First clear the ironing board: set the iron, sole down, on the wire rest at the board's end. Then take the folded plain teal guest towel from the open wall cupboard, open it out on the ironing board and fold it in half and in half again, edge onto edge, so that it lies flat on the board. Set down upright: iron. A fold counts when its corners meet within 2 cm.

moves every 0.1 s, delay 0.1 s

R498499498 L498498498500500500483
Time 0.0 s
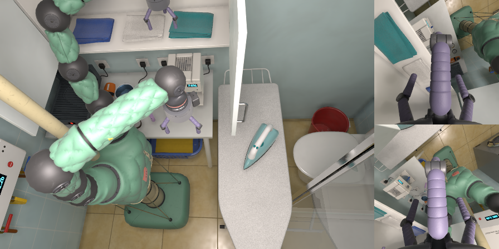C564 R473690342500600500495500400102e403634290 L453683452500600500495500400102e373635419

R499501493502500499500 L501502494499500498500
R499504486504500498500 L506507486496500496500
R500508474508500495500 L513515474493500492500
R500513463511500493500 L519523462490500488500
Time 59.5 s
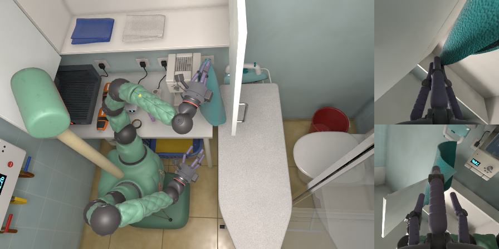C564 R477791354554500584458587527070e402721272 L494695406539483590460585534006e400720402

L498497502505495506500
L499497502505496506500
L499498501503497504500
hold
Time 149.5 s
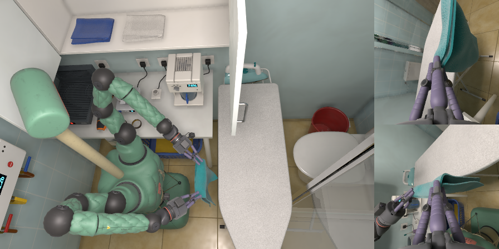C564 R474802305575542551534542416009e359723272 L477803346565544438424544452009e378722419

hold
hold
hold
hold
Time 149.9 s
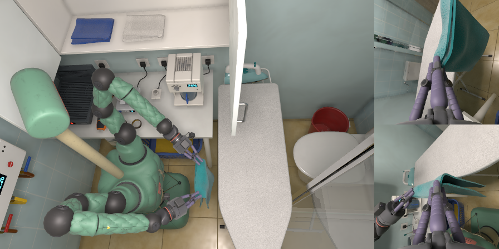C564 R474802305575542551534542416009e359723272 L477804346565545438424544452009e378722419

hold
hold
hold
hold
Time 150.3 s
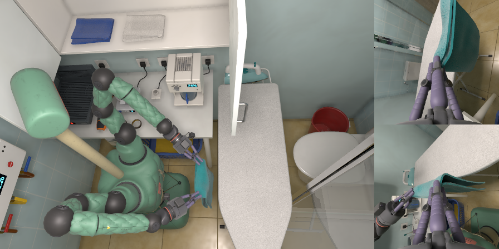C564 R474802305575542551534542416009e359723272 L477804346565545438424544452009e378722419

hold
hold
hold
hold
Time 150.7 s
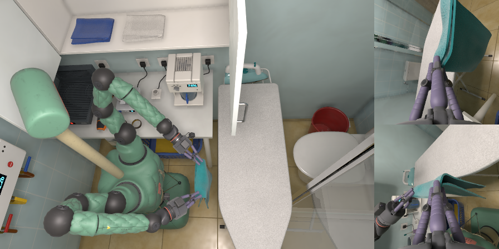C564 R474802305575542551534542416009e359723272 L477804346565545438424544452009e378722419

hold
hold
hold
hold
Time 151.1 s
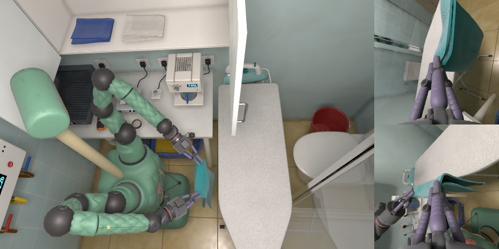C564 R474802305575542551534542416009e359723272 L477804346565545438424544452009e378722419

hold
hold
hold
hold
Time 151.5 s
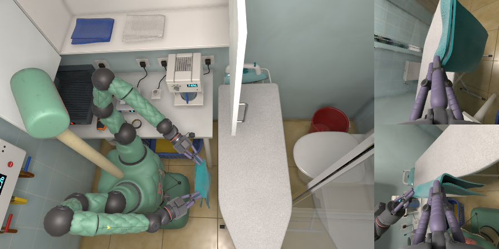C564 R474802305575542551534542416009e359723272 L477804346565545438424544452009e378722419

hold
hold
hold
hold
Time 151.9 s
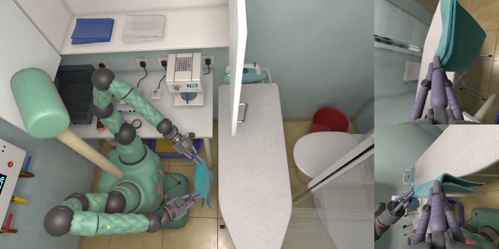C564 R474802305575542551534542416009e359723272 L477804346565545438424544452009e378722419

hold
hold
hold
hold
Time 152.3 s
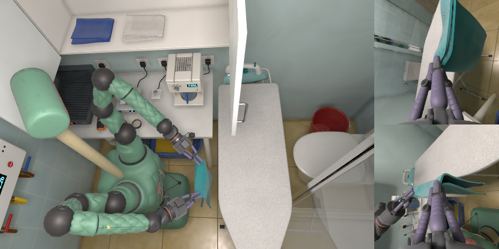C564 R474802305575542551534542416009e359723272 L477804346565545438424544452009e378722419

hold
hold
hold
hold
